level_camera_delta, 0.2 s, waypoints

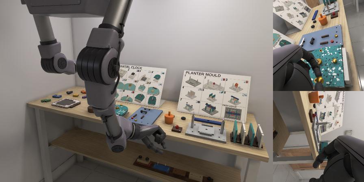R 120 460 712, 71 65 -28, 53 -23 81, 10, tips 15 29 124, 22 64 125, 5 43 74, -11 40 66, -27 38 59. L -200 415 1163, -3 99 -16, -99 -4 -9, 3, tips 16 -33 108, 22 -57 109, 5 -44 67, -12 -42 59, -27 -39 54. Base. Camera 511, 1 28 96, 100 -2 0

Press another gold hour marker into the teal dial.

R516498492490509502494t500504500i500495500m500500500r500500500l500500500 L517515514500501500497t500498500i500502499m500500500r500500500l500500500 B500500500
